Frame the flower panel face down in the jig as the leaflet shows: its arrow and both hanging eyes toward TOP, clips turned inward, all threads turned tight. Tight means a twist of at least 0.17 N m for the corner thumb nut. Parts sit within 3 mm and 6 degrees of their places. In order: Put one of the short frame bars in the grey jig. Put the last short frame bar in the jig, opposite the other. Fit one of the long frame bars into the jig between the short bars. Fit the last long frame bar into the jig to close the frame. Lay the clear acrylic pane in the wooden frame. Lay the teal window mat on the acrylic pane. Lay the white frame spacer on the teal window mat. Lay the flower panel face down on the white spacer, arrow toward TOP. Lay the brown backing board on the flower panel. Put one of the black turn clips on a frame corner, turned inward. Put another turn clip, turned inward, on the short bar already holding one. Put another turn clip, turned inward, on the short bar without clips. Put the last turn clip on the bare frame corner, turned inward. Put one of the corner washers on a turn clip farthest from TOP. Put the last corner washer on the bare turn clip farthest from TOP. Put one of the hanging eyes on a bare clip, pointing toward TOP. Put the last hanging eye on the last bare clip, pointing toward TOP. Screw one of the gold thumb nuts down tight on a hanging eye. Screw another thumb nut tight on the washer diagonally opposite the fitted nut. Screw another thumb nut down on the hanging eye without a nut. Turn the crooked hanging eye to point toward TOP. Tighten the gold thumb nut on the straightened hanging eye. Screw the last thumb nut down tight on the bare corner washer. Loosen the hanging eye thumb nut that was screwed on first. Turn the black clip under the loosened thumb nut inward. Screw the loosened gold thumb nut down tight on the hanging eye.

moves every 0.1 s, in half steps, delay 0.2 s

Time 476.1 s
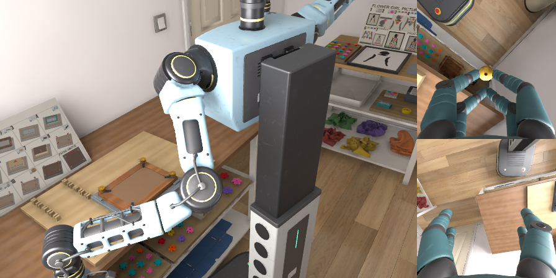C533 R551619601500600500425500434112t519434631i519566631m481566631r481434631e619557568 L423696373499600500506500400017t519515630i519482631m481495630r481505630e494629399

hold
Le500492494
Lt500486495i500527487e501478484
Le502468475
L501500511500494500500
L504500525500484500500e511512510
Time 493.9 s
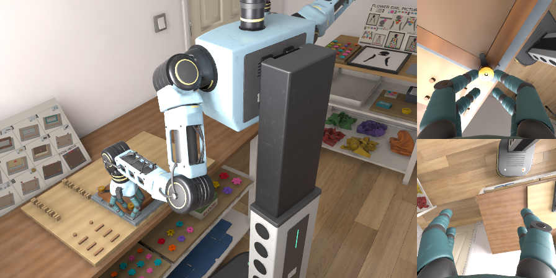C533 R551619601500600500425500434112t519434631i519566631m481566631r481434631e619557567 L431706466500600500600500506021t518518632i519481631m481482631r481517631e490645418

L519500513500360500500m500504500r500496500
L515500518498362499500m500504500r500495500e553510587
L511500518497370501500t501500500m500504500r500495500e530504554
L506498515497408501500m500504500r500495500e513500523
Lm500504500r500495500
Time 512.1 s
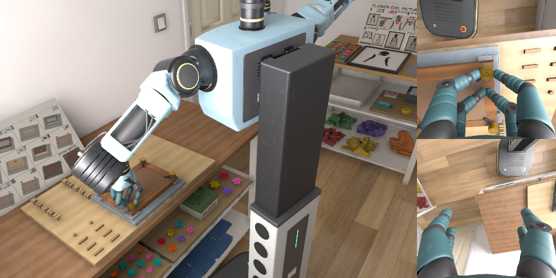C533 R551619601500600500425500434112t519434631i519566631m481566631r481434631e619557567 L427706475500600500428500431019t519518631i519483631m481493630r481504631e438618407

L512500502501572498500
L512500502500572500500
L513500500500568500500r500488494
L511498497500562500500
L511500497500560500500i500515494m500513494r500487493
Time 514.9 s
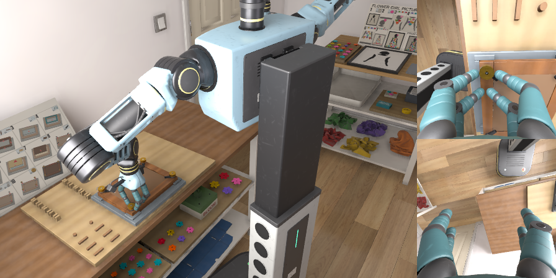C533 R551619601500600500425500434112t519434631i519566631m481566631r481434631e619557567 L434706476500600500422500562031t518524630i519478631m481484631r481514631e432612410

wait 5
L503498499
hold
hold
hold
L501500498500496500500
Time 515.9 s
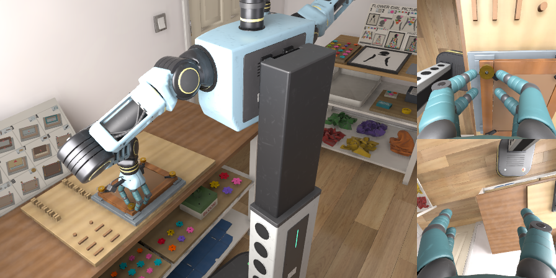C533 R551619601500600500425500434112t519434631i519566631m481566631r481434631e619557567 L434706476500600500421500562030t518523631i519477631m481477631r481523631e432612410

L501500498500488500500
L496500501502456501500
L489498503502422501500
L482498503500396500500
L481498500500386500500
L482498498500382500500e515516492
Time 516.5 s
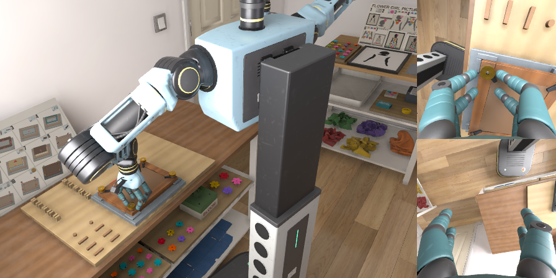C533 R551619601500600500425500434112t519434631i519566631m481566631r481434631e619557567 L433706476500600500407500536030t518523631i519477631m481477631r481523631e432612410

L480498496500380500500e518516489
L482498490500378500500
L483500488500386500500t500496500i500505500m500504500r500495500
L489500490499420502500
Lt500496500i500505500m500504500r500495500
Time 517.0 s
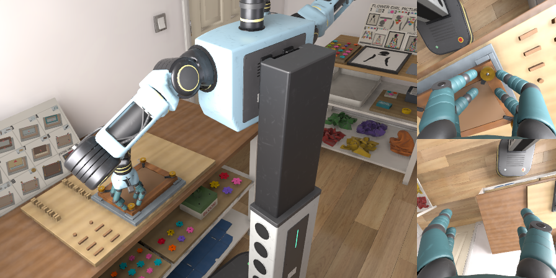C533 R551619601500600500424500434112t519434631i519566631m481566631r481434631e619558567 L428706475500600500414500449030t518523631i519477631m481477631r481523631e435615408

L499500497500488500500t500496500i500505500m500504500r500495500
Lt500501500i500501500m500504500r500495500
Li500499500m500504500r500495500
Lm500504501r500495500
Lm500504500r500495500
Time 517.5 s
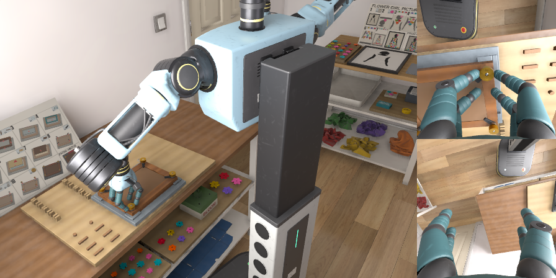C533 R551619601500600500425500434112t519434631i519566631m481566631r481434631e619558567 L427706475500600500431500428023t518520631i519481631m481483631r481515631e437616408

Lm500504500r500495500
L503498499i500501500m500505500r500495500
Lm500505500r500495500
Lm500505500r500495500
Lm500505500
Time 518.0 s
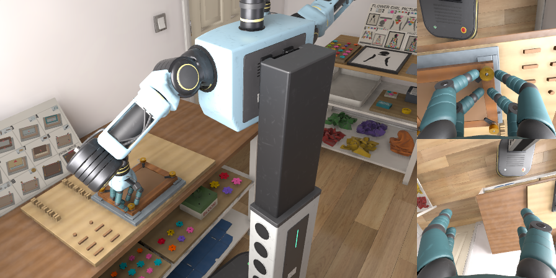C533 R551619601500600500425500434112t519434631i519566631m481566631r481434631e619558567 L427706475500600500430500428024t518521631i519480631m481489631r481508631e437616408

Li500502499m500501499r500499499
Lt500492498i500513496m500511495r500489494
L501500498t500485495i500523490m500521488r500478487
Lt500481492i500529485m500527483r500473482
Li500528486r500474483
Lr500474483
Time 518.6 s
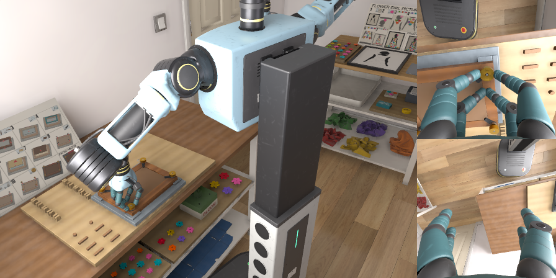C533 R551619601500600500425500434112t519434631i519566631m481566631r481434631e619558567 L427706475500600500430500428018t518518630i519483631m481493630r481504630e437616408

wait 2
L503498499500508500500
L504498501500526500500
L506498502500532500500
hold
L503498499500510500500
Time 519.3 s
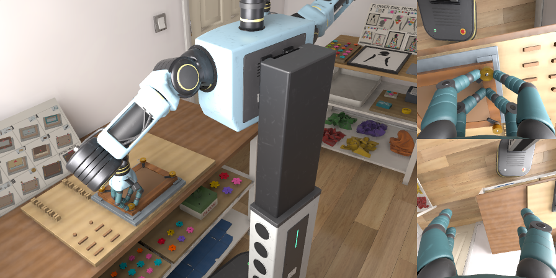C533 R551619601500600500425500434112t519434631i519566631m481566631r481434631e619558567 L428706475500600500423500437017t518517630i519484630m481494630r481504630e436615408

hold
hold
hold
L503498499499510502500
L504498501499526502500
L506498502500532500500
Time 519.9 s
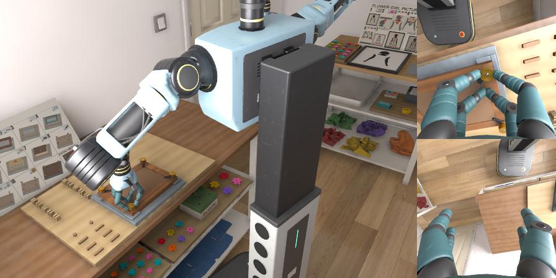C533 R551619601500600500425500434112t519434631i519566631m481566631r481434631e619558567 L428706475500600500420500440017t518517630i519484630m481494630r481504630e436615408

L504498501500524500500
hold
hold
hold
L503498499500508500500
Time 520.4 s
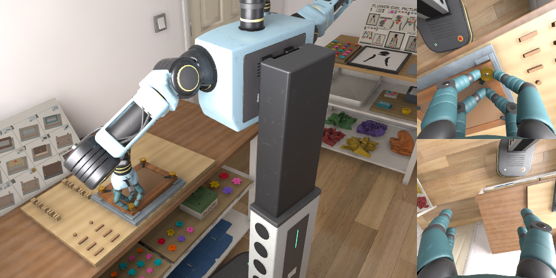C533 R551619601500600500425500434112t519434631i519566631m481566631r481434631e619558567 L428706475500600500412500453017t519517630i519484630m481494630r481504630e435615408

L504498499500520500500
L504498499500524500500
hold
L503498499500508500500
hold
hold
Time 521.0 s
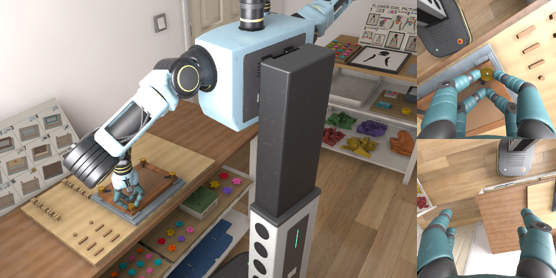C533 R551619601500600500425500434112t519434631i519566631m481566631r481434631e619558567 L429706476500600500407500463017t519517630i519484630m481494630r481504630e435614409

L503500499500504500500
L504498499500516500500
L506498500500532500500
L506498500500542500500
L508498501500544500500
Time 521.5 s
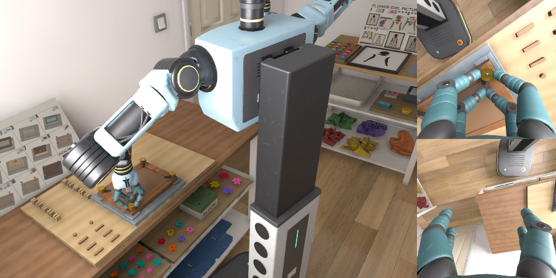C533 R551619601500600500425500434112t519434631i519566631m481566631r481434631e619558567 L429706476500600500405500468017t519517630i519484630m481494630r481504630e435614409

L506498500500530500500
L503500499500516500500
hold
L501498498
Lt500484494i501528485
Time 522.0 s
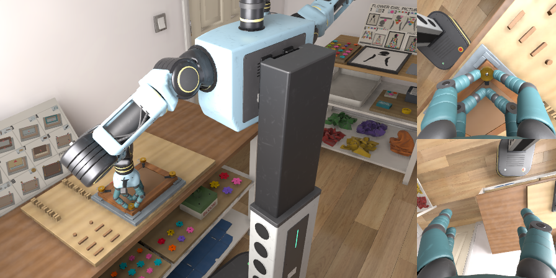C533 R551619601500600500425500434112t519434631i519566631m481566631r481434631e619558567 L430706476500600500400500490017t519517630i519484630m481494630r481504630e434614409

L501498498500504500500
L503498499500516500500
L507498498500532500500
L507500498500542500500
L508500496500544500500
L505498497500532500500i501528486
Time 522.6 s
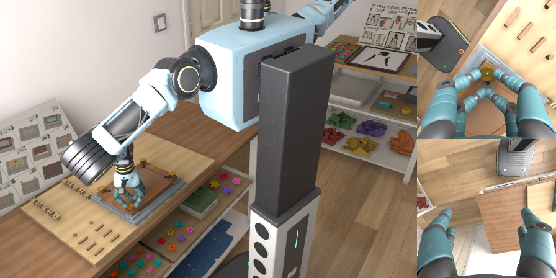C533 R551619601500600500424500434112t519434631i519566631m481566631r481434631e619558567 L431706476500600500400500501017t519517630i519484630m481494630r481504630e433613410

Li501528486
Li501528485
Li502528485
Li502528485
Lt499486495i502524488m500523487r500478486
Lt500494498i501511496m500510495r500490495
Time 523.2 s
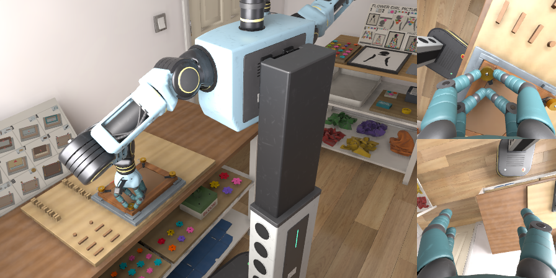C533 R551619601500600500425500434112t519434631i519566631m481566631r481434631e619558567 L431706476500600500402500518017t520517630i519484630m481493630r481504630e433613410

Lt500501500i500499500m500499500r500501500
L501500498t500503500i500497500m500497500r500503500
Lt500505500i500496500m500496500r500504500
Lt499508500i500493500m500487500r500516500
Lt499505501m500487500r500516500
Lt499500501i500498500r500513500
hold
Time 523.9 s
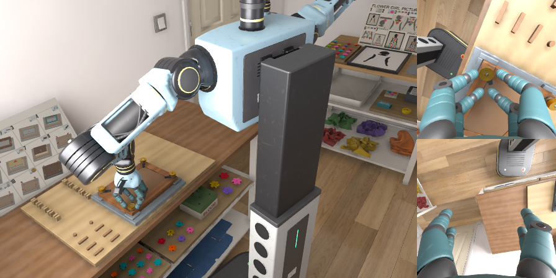C533 R551619601500600500425500434112t519434631i519566631m481566631r481434631e619558567 L431706476500600500402500519031t519524630i519477631m481485631r481513631e433613410

hold
L503492499t500501500i500499500m500497500r500503500
L500486500i500499500
L495474503500498500500
L487468508500496500500
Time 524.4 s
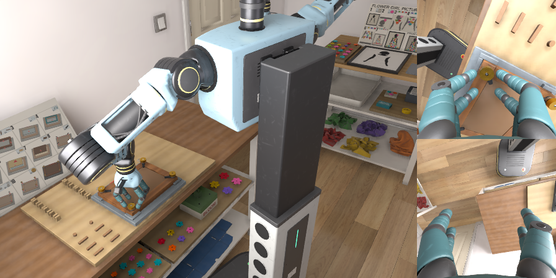C533 R551619601500600500425500434112t519434631i519566631m481566631r481434631e619558567 L431705476500600500402500519032t519524631i519476631m481476631r481524631e432612410

L470468522500488500500
L451474534500482500500
L431484549500474500500
L417492559500470500500
L408496566500466500500
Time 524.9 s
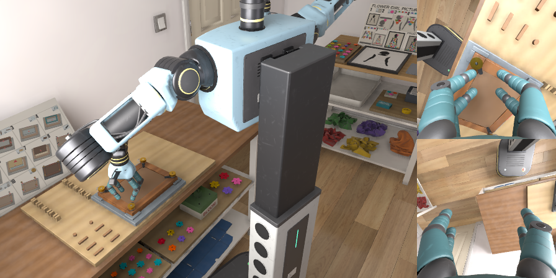C533 R551619601500600500425500434112t519434631i519566631m481566631r481434631e619558567 L425700480500600500401500511033t519525631i519475631m481475631r481525631e431611411

L406498568499464502500
L413498564501466503500
L425498555501472503500
L444498541501478503500
L461498527501486503500
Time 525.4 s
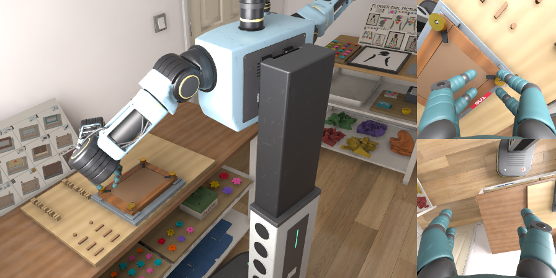C533 R551619601500600500425500434112t519434631i519566631m481566631r481434631e619557567 L405699494501600499401501486033t519525631i519475631m481475631r481525631e431624423

L479500512
L492500504
L498500499499498502500
hold
hold
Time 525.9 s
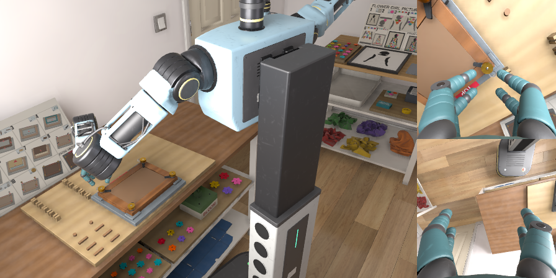C533 R551619601500600500425500434112t519434631i519566631m481566631r481434631e619557567 L399699499500600500402500478033t519525631i519475631m481475631r481525631e430627431

L501504498500504500500
L501508498502508501500
L501516498502510501500
L503522499500510500500
L503526499500508500500
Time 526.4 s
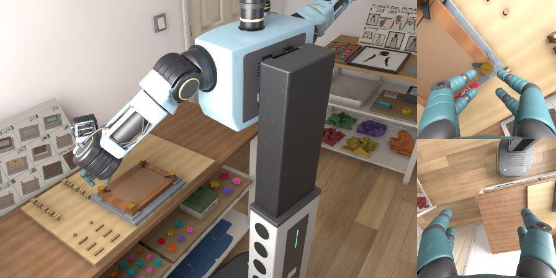C533 R551619601500600500424500434112t519434631i519566631m481566631r481434631e619557567 L399700499500600500402500480033t519525631i519475631m481475631r481525631e430628432

L501526498
L501522498
L501516498
hold
hold
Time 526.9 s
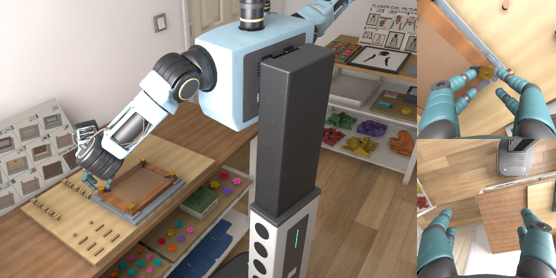C533 R551619601500600500425500434112t519434631i519566631m481566631r481434631e619557567 L399705499500600500401500484033t519525631i519475631m481475631r481525631e431629433

hold
Lt500495500i500505500m500504500r500496500
hold
Lt500495500i500505500m500504500r500496500
Lt500495500i500505500m500504500r500496500
Lt500495500i500505500m500504500r500496500
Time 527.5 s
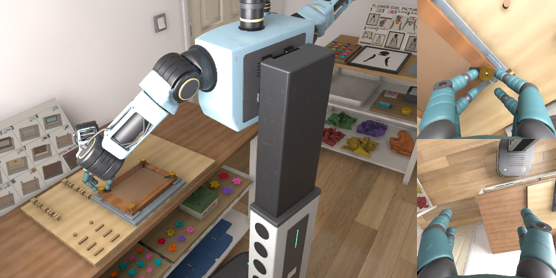C533 R551619601500600500425500434112t519434631i519566631m481566631r481434631e619557567 L399706499500600500401500484025t519521631i519479631m481478631r481522631e431630433

Lt499500500i500499500m500504500r500496500
Lt500501500i500499500m500504501r500496501
Lm500504500r500496500
Lm500504500r500496500
Lm500505500r500495500
Lm500505500r500495500
Lm500505500r500495500
Lm500505500r500495500
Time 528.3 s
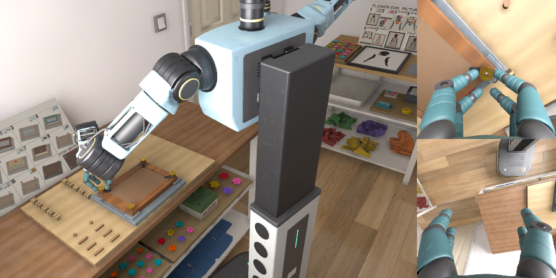C533 R551619601500600500425500434112t519434631i519566631m481566631r481434631e619557567 L399706499500600500401500484023t519519631i519480631m481487631r481513631e431630433

Lm500505500r500495500
Lm500505500r500495500
Lt500490497i500515495m500512494r500488494
Lt500480492i500529487m500525485r500475485
Lt500474487i500538478m500533474r500467474
Lm500532476r500468476
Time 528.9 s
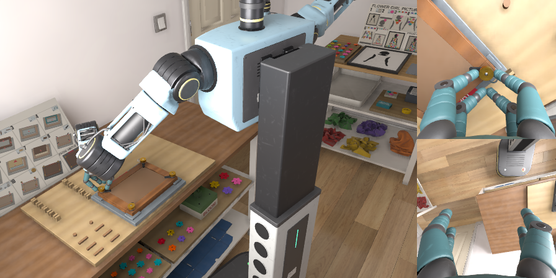C533 R551619601500600500425500434112t519434631i519566631m481566631r481434631e619557567 L399706499500600500401500484021t519518631i519481631m481494631r481506631e431630433

Lm500532476r500468476
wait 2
L501498498500494500500
L499498497500484500500
L497498497500470500500
L495498496500460500500
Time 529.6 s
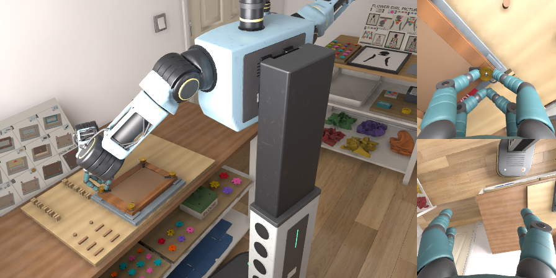C533 R551619601500600500425500434112t519434631i519566631m481566631r481434631e619557567 L398706499500600500401500484017t518516630i519482631m481495630r481505630e431630433

L495498496500454500500
L495498496500450500500
L493498496499450502500
L493498496499450502500
L494498494499444502500e513514504
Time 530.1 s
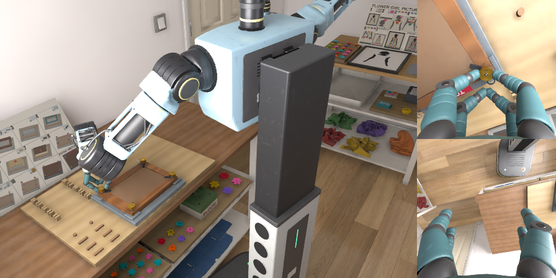C533 R551619601500600500425500434112t519434631i519566631m481566631r481434631e619557567 L397706499500600500411500454017t518516630i519482631m481495630r481505630e432631434

L492498491500432500500
L493500489500420500500
L494498487500416500500
L496498486500414500500
L496498486500414500500
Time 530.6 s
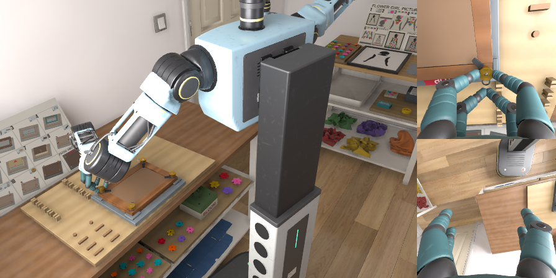C533 R551619601500600500425500434112t519434631i519566631m481566631r481434631e619557567 L396706497500600500438500421017t518516630i519482631m481495630r481505630e434633434

L499498485500414500500
L501498485500414500500
L501498485500414500500
L503498486500414500500
L504498489500430500500
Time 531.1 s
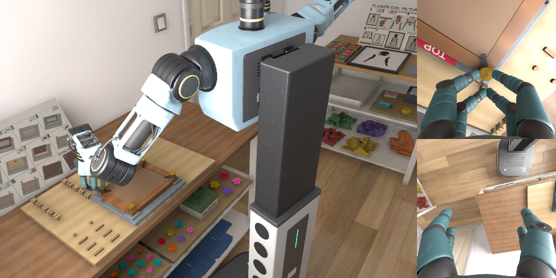C533 R551619601500600500425500434112t519434631i519566631m481566631r481434631e619557567 L395706494500600500499500400017t518516630i519483631m481495630r481505630e438636433

L503498492498458499500
hold
hold
hold
hold
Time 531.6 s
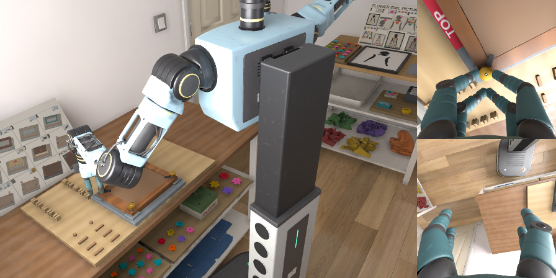C533 R551619601500600500425500434112t519434631i519566631m481566631r481434631e619557567 L395706492501600500542500409017t519516630i519483631m481495630r481505630e441638433

Lt500481492i499531484m500527482r500473482
Lt500493497i500513495m500511494r500489494
Lt500501500i500499500m500499500r500501500
Lt500503500i500497500m500497500r500503500
Lt500504500i500495500m500496500r500504500
Lt500508500i500492500m500485500r500515500
Li500494500
Lt500502500i500499500m500488500r500512500
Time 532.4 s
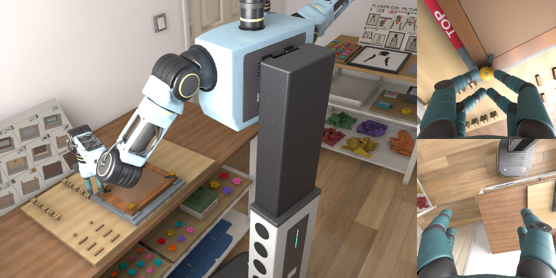C533 R551619601500600500424500434112t519434631i519566631m481566631r481434631e619557567 L395706493501600500542499409024t519520630i519480631m481492631r481508630e441638433

Lt500498500i500502500m500494500r500506500
hold
hold
hold
L501492498
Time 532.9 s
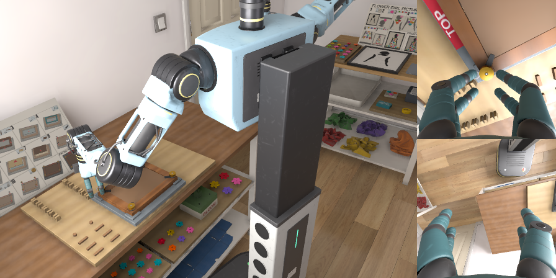C533 R551619601500600500425500434112t519434631i519566631m481566631r481434631e619557567 L395706493501600500542499409030t519523631i519477631m481477631r481523631e441638433

L501482498
L501468498
L503456499
L503456499
L501464498
L501478498500500500500
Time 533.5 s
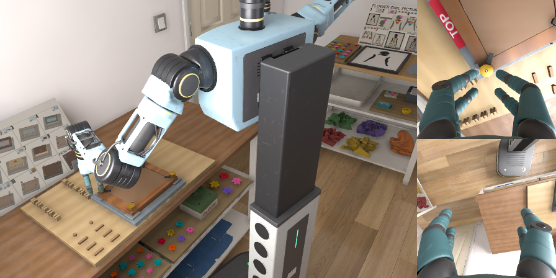C533 R551619601500600500424500434112t519434631i519566631m481566631r481434631e619557567 L395702493501600500542500409030t519523631i519477631m481477631r481523631e440637432

hold
hold
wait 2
Lt500506502i500494502m500494502r500506502
Lt500520504i500480504m500480504r500520504
Lt500532502i500466502m500466502r500534502
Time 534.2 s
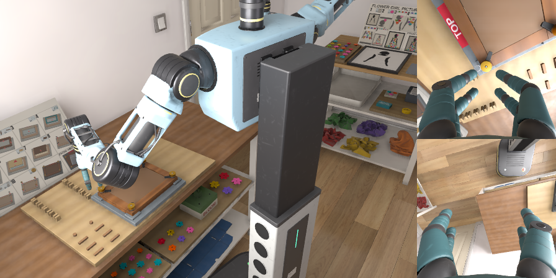C533 R551619601500600500425500434112t519434631i519566631m481566631r481434631e619557567 L395697492500600500542499409030t519523631i519477631m481477631r481523631e439636430

Lt500533499i500464498m500464498r500536498
Lt500524496i500474496m500473496r500526496
Lt500513497
hold
hold
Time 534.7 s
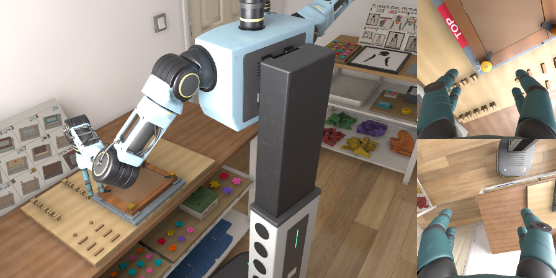C533 R551619601500600500425500434112t519434631i519566631m481566631r481434631e619557567 L395697492500600500542499409104t519561632i519440633m481440633r481560633e439636430

L503500499500490500500t500494500i500506500m500506500r500494500
L506502500500476500500t500487500i500512500m500513500r500487500
L510506501500448500500t500488500i500512500
L516510501500422500500t500488500i500511500m500511500r500488500
L520512503499398502500t500488498i500511500m500511500r500488498
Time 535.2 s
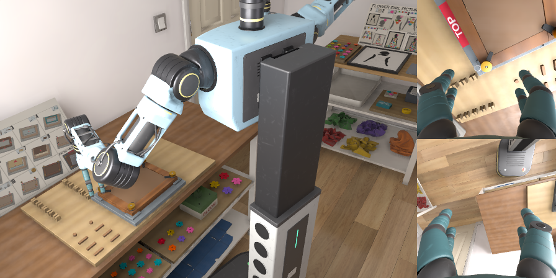C533 R551619601500600500425500434112t519434631i519566631m481566631r481434631e619557567 L395697493501600500547499412103t519559631i519440632m481440631r481559631e440637431

L525514502499382502500t500488493i500511496m500512495r500488493
L527514503499374502500t500486486i500511491m500512490r500487487
L527516503500372500500t500485483i500515484m500517483r500484483
L526516504500372500500t500488487i500515484m500514485r500487486
L524516504500370500500t500491491i500512487m500511488r500490490
